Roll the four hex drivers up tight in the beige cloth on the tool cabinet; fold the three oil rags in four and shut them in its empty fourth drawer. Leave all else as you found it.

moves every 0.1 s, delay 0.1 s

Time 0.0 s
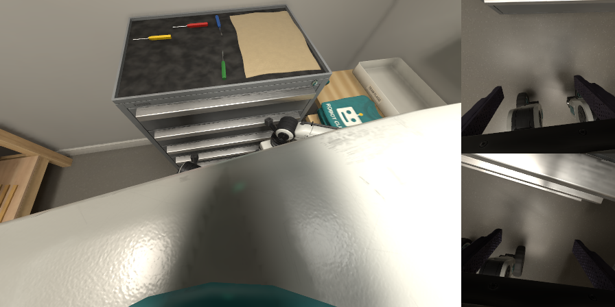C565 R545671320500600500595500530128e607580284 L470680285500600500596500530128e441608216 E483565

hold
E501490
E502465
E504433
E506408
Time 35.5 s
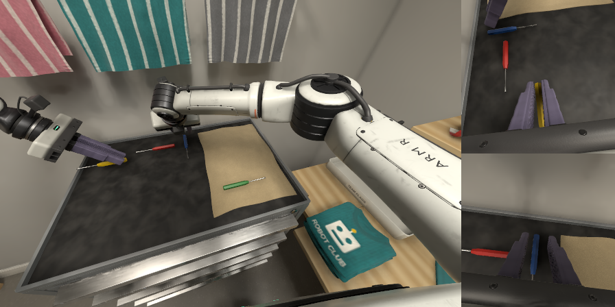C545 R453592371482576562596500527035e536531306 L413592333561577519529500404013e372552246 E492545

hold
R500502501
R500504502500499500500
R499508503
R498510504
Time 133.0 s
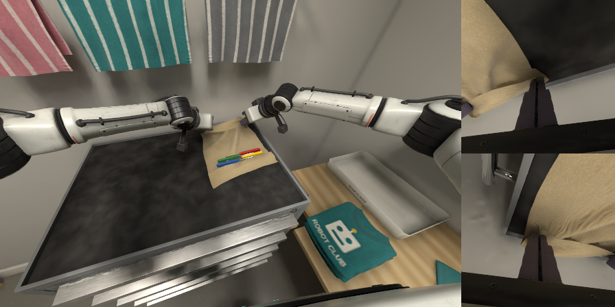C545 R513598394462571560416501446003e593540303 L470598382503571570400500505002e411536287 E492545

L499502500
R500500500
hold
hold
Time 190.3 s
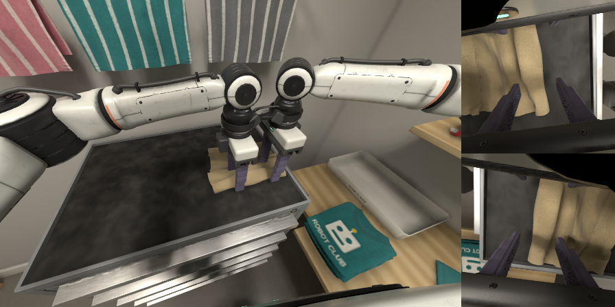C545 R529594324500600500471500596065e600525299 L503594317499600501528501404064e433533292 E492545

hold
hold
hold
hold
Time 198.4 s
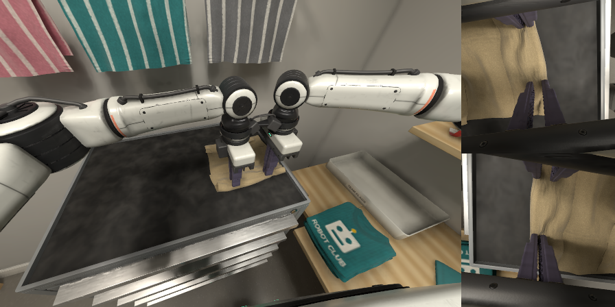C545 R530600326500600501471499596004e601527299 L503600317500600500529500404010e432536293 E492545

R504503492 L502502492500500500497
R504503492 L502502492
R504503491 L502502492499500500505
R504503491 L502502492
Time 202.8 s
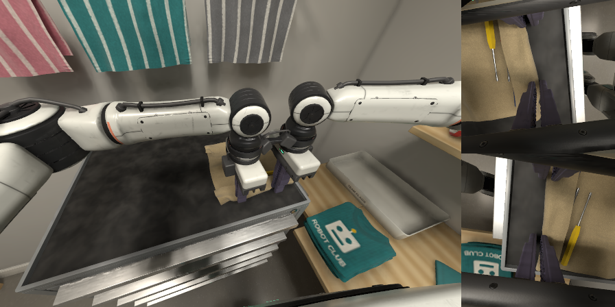C545 R534600312500600500471500596008e607527295 L507600304500600500529500404008e433536292 E492545

hold
hold
R499495502500500501506 L499497502499500500503
R498489505500500501508 L499492505499500500509
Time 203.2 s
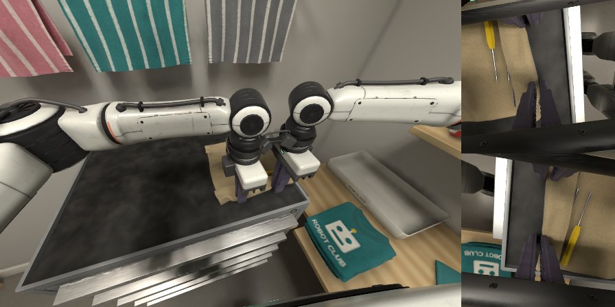C545 R534600312500600500471500596008e607527295 L507600304500600500529500404008e433536292 E492545

R497487512 L496489512
R494488519500500500506 L493489519500499500505
R493491528 L490491528
R494495534500500500506 L488494533500500500506
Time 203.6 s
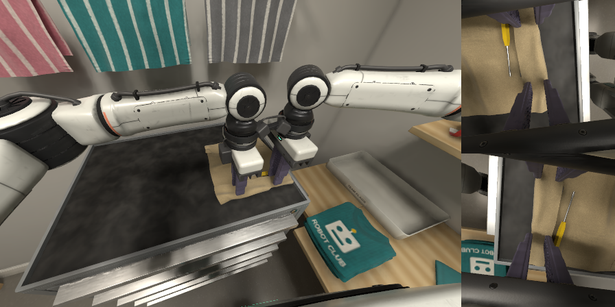C545 R532594321499600500471500596022e603525297 L504595312500600499529499404022e432534292 E492545

R495497537 L486497535
R494498539501500500503e482498510 L485498536501500501504e501496500
R494499539e481498510 L486500536e503496500
R494500537e480500510 L487500535e505498501
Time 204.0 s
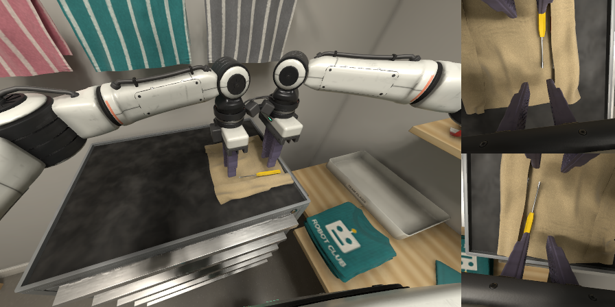C545 R529593335500600500471500596031e598525300 L498594326499600499529499404032e432533292 E492545

R494501536e479502510 L487502534e507500501
R494503536501500500504e477503510 L487503533500500500503e509501501
R494505536e475504510 L487504533e512501501
R494506535 L488506533
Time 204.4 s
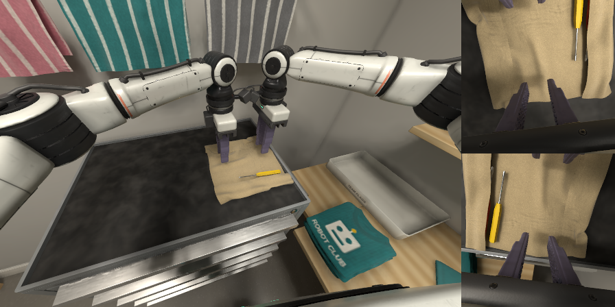C545 R527594351500600499471500596035e588526305 L493595341500600499529499404035e436533292 E492545

R493508533 L489509532
R493510530 L491510529
R494510521 L494510521
R496509512 L497509512
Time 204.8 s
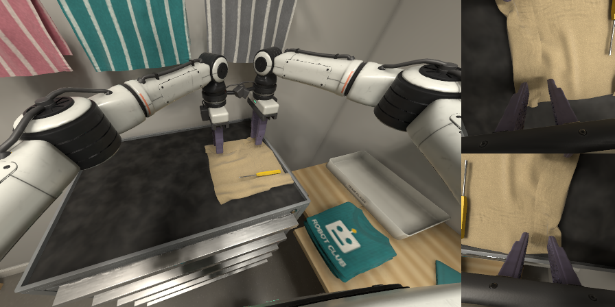C545 R524598365500600499471500596035e575529308 L488599354500600498529499404035e445534293 E492545

R499505506 L498505506
R500502502 L499501502501500500500
hold
L500500500
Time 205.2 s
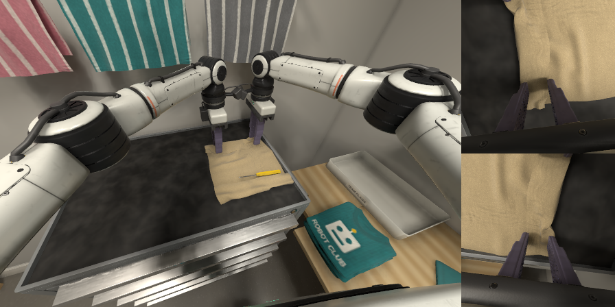C545 R523600367500600500471500596035e572531309 L487601356500600499529499404035e448536293 E492545

hold
R500501501 L500501501
R500502502 L500502501
R499504502499500500500 L500504502
R499506502 L499506503
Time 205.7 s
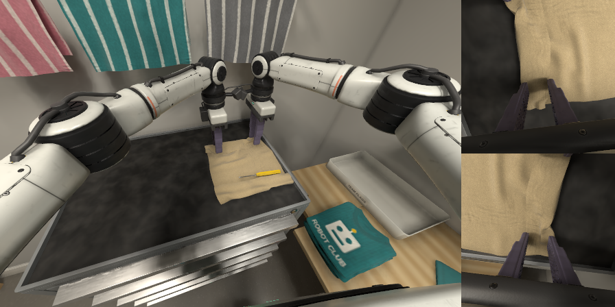C545 R523600368500600500471500596035e571531310 L487601356500600499529500404035e449536292 E492545

R499507502 L499507502
R500507501 L500507501
R500505500 L500505500
R500504500 L500505500
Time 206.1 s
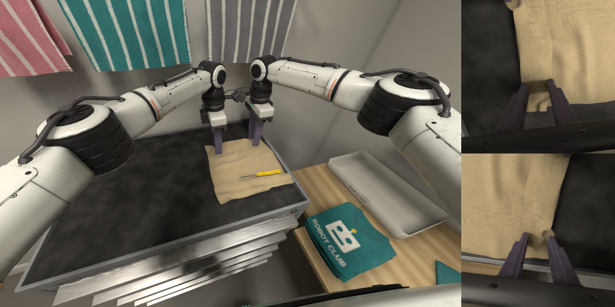C545 R523603368500600500471500596035e570533310 L487603357500600499529500404035e450537292 E492545

hold
hold
R500503501500500500494 L500505500500500500494
hold
hold
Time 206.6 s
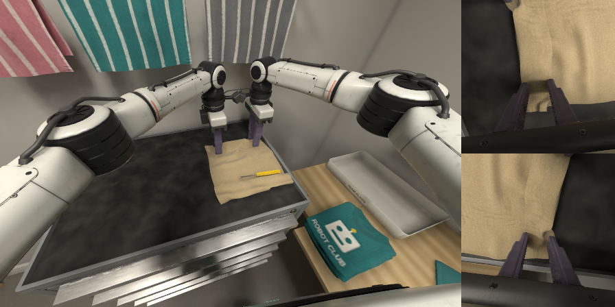C545 R523603368500600500471500596035e570533310 L487603357500600500529500404035e449537293 E492545

hold
hold
L500505501
R500503500500500500495 L500505500500500500495
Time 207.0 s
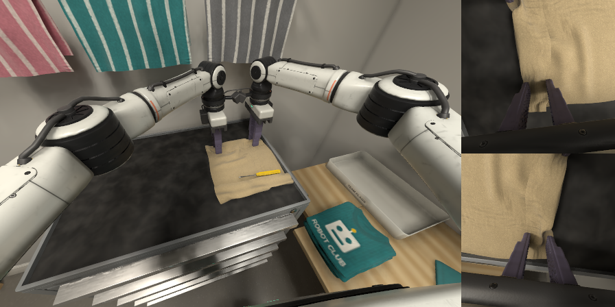C545 R523603368500600500471500596029e570533310 L487603357500600500529500404029e449537293 E492545

R501503499 L501505499
R501503498499500500495 L501505499499500500495
R501503498 L501505498
R501503498500500500495 L501505497500500500494
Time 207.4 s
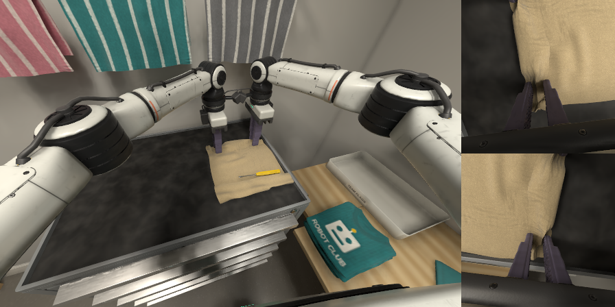C545 R523603368500600500471500596019e571533310 L487603357500600500529500404020e449537293 E492545

R501503497 L501505497
R501503497500501500495 L500505497499500500496
R501503497 L501505496
R501503498499500500497 L501505497500500500497
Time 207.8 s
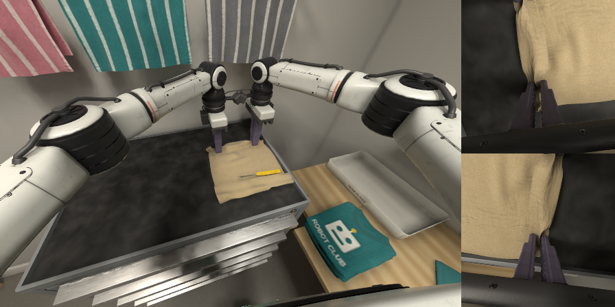C545 R523603366499600500472499596010e573533310 L488603356500600500529500404010e447538293 E492545

R502503498 L501505497
R502503497499500499497 L500505497499500500497
R502503497 L500505496
R501503498500500500500
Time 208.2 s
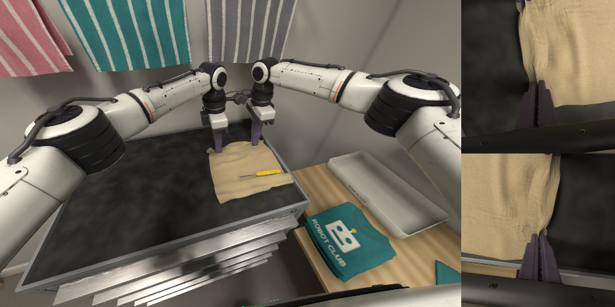C545 R523603365500600500472500596002e573532310 L488603355500600500529500404003e445538293 E492545

L500505498
hold
R501503500499500499504 L500505498499500501504
hold
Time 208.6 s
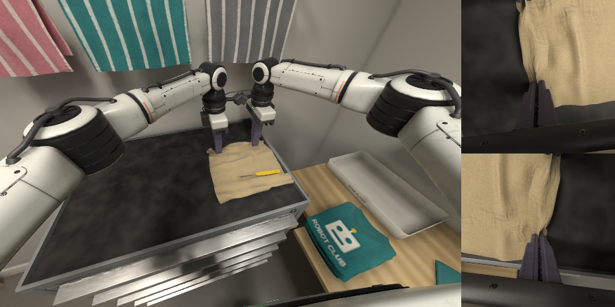C545 R523603365499600500472500596002e574532309 L488603355500600500529500404003e445538293 E492545

hold
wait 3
R501500499 L500502498
R501495498e503493498 L500497497
R502487495500500500500 L501489495
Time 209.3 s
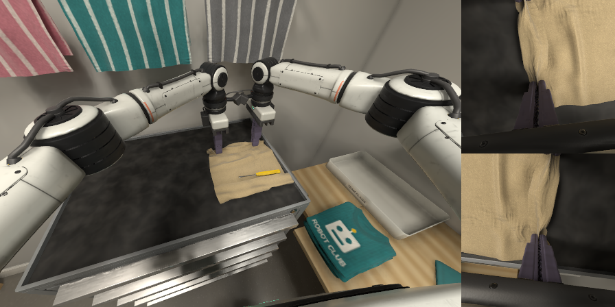C545 R524603365500600499472501596003e574531309 L488603354500600500529500404003e445537293 E492545

R502479493 L502480492500500499500
R503477491 L503477490
R503477490 L502477490e493484500
R504478489 L503478489e495485500
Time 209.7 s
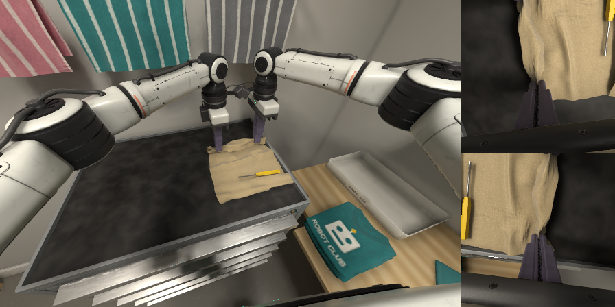C545 R525594361500600500472500596003e578527308 L489595350501600500529500404003e441532293 E492545

R504478488 L503479488
R504480487 L504480486
R504481486 L504480486
R504481485 L504481486
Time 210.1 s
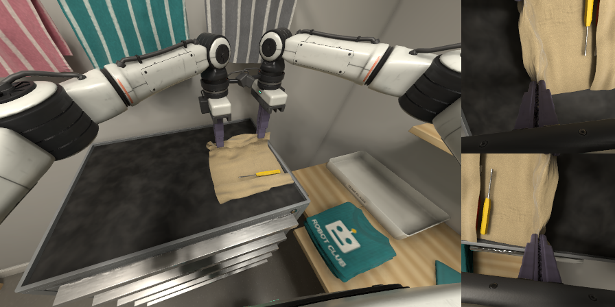C545 R526586357500600500472500596003e582523306 L491587345500600500529500404003e438529292 E492545

R505481484e510487494 L504481485
R505482483 L505482483
R505483482 L505484482
R505486481 L505486482
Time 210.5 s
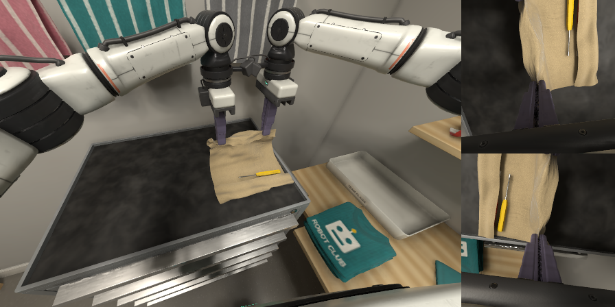C545 R528576349500600500472500596003e588518303 L493577338500600500529500404003e435524291 E492545

R506488481 L506488481
R507489480 L506490479
R506490478 L506490478e495492498
R507492477 L507492477e496491498
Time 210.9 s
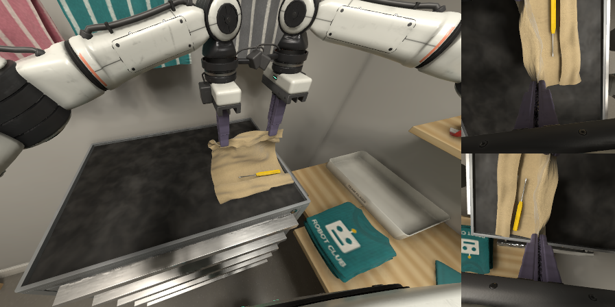C545 R531571340500600500472500596003e594516299 L496572329500600500529500404003e433521291 E492545

R507494477 L507494476e497491498
R507497477 L507497477e497488497
R506499477 L506499478e497490497
R506501476 L506501477e498496499
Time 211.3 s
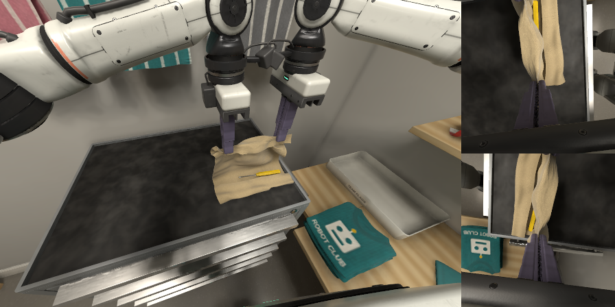C545 R534569330500600500472500596003e601515296 L499570319500600500529500404003e431517289 E492545

R507502476 L507502477e499499500
R507503477 L507504477
R507505478 L507505477
R505505483 L505505483
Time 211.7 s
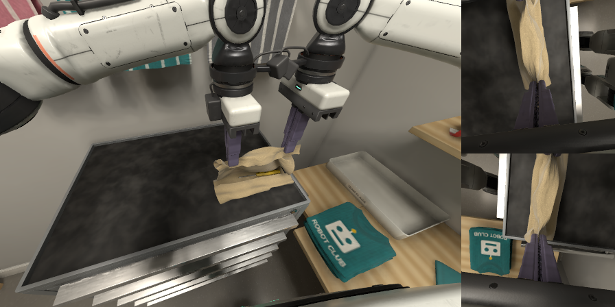C545 R537570321500600500472500596003e605516293 L501571310500600500529500404003e430517289 E492545

R503503490 L503503490
R501502496 L501502495
R500501499
L500500500
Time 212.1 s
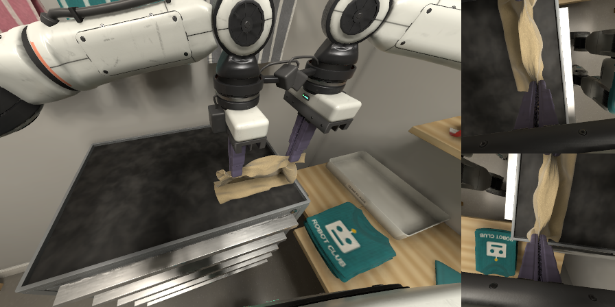C545 R538571315500600500472500596003e608517291 L503572305500600500529499404003e430518289 E492545

hold
hold
R501500497499500500500 L501500498499500500500
R502500494498500499500 L502500495497500500500
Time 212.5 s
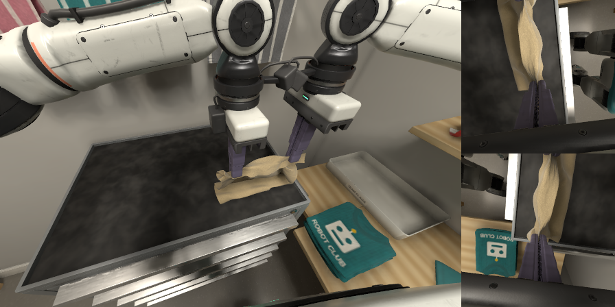C545 R538571315500600499472501596003e608517291 L503572305500600499529499404003e430518289 E492545

R504500489496500498500 L503500489495500499500
R505501485493499498500 L504500485493500498500
R505501483492499498500e500498499 L505501483492500497500
R505501483492500498500 L506501482492500497500
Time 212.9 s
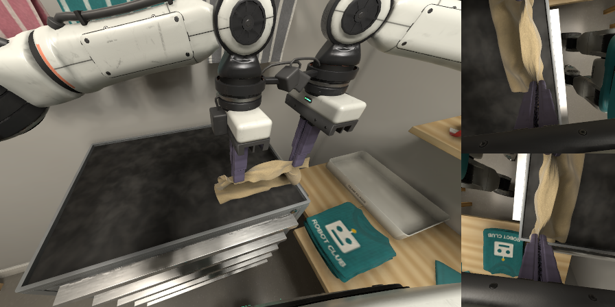C545 R540572310502600492471509595003e608517291 L505572299503600491529491405003e431520290 E492545

R505501483493500498500 L505501482493500498500
R505502483493500498500 L505501483493500498500
R506502482493500498500 L505502483494500498500
R505503483494500498500 L505503483494500499500e501504501
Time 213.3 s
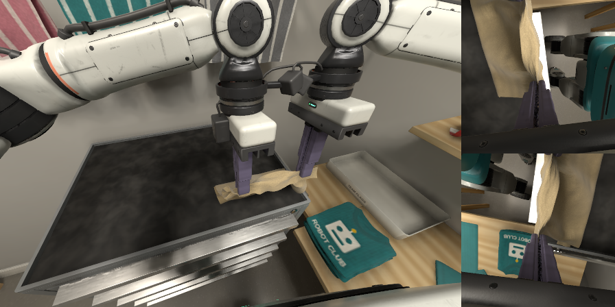C545 R542572303505598483471518594003e609517290 L507573293506598482528481406003e431522291 E492545

R505504483495500498500 L505504483494500499500e501504501
R505505484495500498500 L505504484494500498500e500505501
R504505486496500499500 L504505486e500506501
R504506488497500499500 L503507488498500499500e500506501
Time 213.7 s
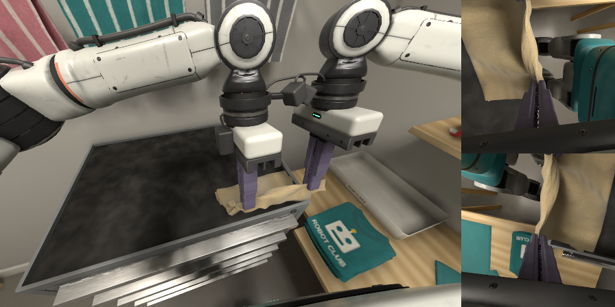C545 R545574295508596474472527592003e610519290 L509575285508596473528471408003e431525291 E492545

R503509489 L503509489
R503512490499500500500 L503511490499500500500
R502514491 L503514491
R502514493 L502514493
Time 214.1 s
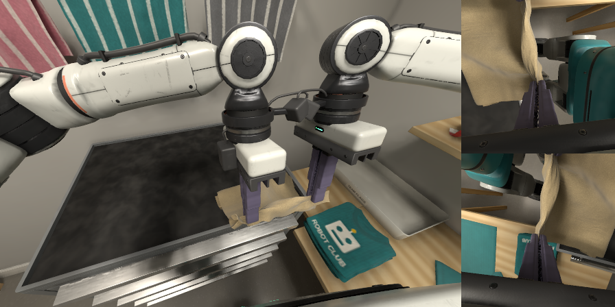C545 R546578291509596472472529592003e612520289 L510578280509595472528470409003e431527291 E492545

R502511495 L501511495
R501507497 L501507497
L500503499
R500501500 L500501500
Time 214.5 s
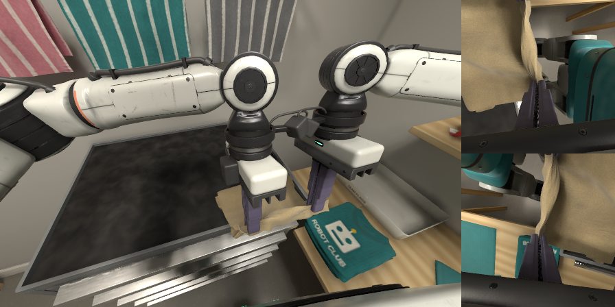C545 R547583288508596472472529591003e613523288 L511583278509595471528470409003e431530292 E492545

hold
hold
R500502499 L500502499
R500504498 L500504498
R501508497 L501508497
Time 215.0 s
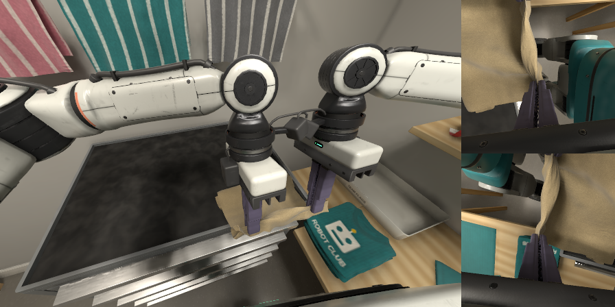C545 R547583288508596472472529591003e613523288 L511584278509595471528470409003e431530292 E492545

R501511496 L501511496
R501513496 L501513496
R501513497 L501513496
R501513497 L501513497
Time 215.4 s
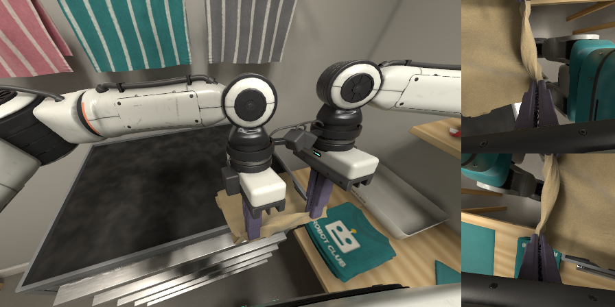C545 R547588287509596472472529591003e614525288 L512588276509595471527470409003e431532292 E492545

R501513497e501502499 L501513497
R501510498 L501510498
R500505500501500500532 L500506499500500500531
R500502500
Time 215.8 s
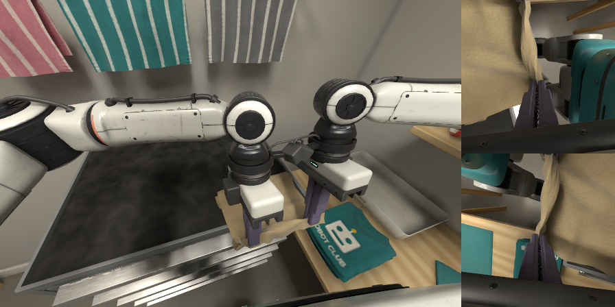C545 R547593286509596472472529591003e615526287 L512593275509595471528470409003e431535292 E492545

hold
hold
hold
hold
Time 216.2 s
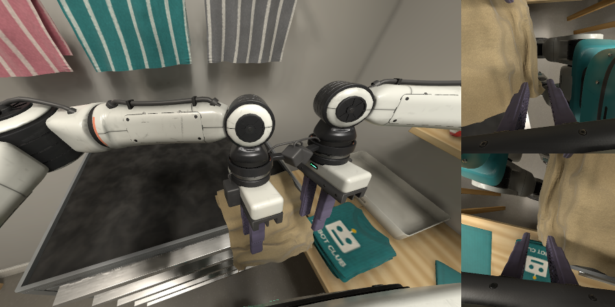C545 R547593286509596473472529592035e615526287 L512594275509595471527470409034e431536292 E492545

hold
hold
R499495501501500501504 L500495502502500501504
R498489504503500502511 L499490504504500501512
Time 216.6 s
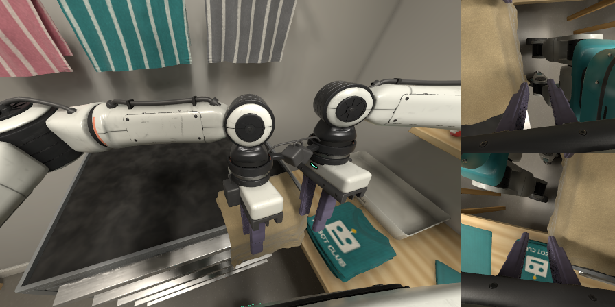C545 R547593286509596472472529592035e615526287 L512594275509595471528470409034e431536292 E492545

R496488510507500502500 L498488510507500502500
R493491517510500503505 L496490517510500503515e504481499
R489495526511500504500 L495494526511500503500e501480498
R488498533511500503500 L493499533511500503503e500486498
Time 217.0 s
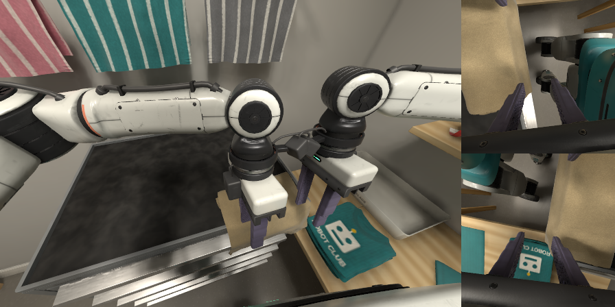C545 R545589290505598482472519594050e616524286 L511590279506598481528480406049e432530292 E492545

R486500536511500503500 L492500536511500503500
R486501536510500503500 L492501536510500503500
R488504532506500502500 L492504533507500502500
R490508528503500501503e488500510 L493508529
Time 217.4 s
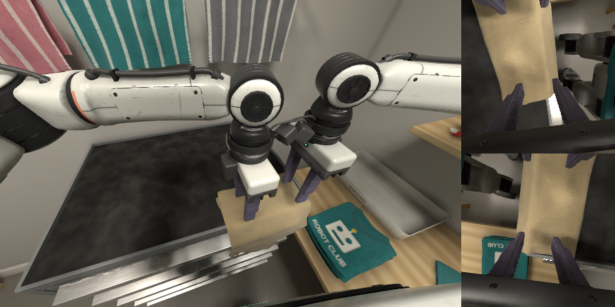C545 R539589307500600498471502596050e611524290 L507589296500600498529498404052e432525291 E492545

R490513527e487501511 L494513527
R491515526 L494516525
R494513519 L496514518
R496509511 L498509511
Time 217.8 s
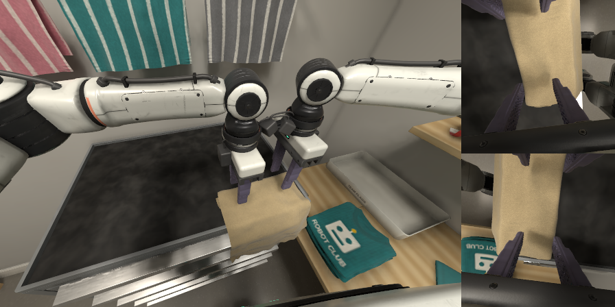C545 R535594318500600499471500596053e606525295 L504595307500600499529499404052e431529292 E492545

R498504504 L499504505
hold
R500500500
hold
